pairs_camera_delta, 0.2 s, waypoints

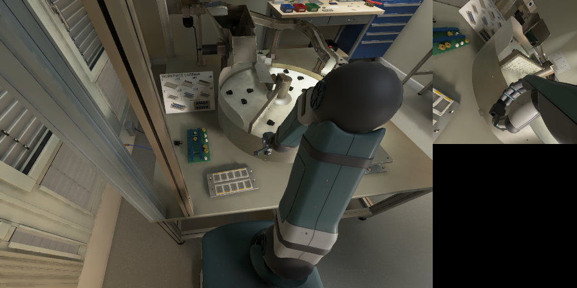R 242 25 830, 17 59 79, -2 -80 60, 34, tips 16 24 124, 23 73 125, 7 73 125. Base. Camera 919, 0 -62 -79

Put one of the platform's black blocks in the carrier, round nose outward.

position x=-30 y=+31 z=+32 rotation rx=+0.5 ry=-2.6 rz=-2.4 grip=-15 thumb thumb_x=+1 thumb_y=+8 thumb_z=-2 index index_x=-1 index_y=-5 index_z=-1 middle middle_x=+0 middle_y=-4 middle_z=-1 | base forward=+0 left=+0 turn_left=+0.0
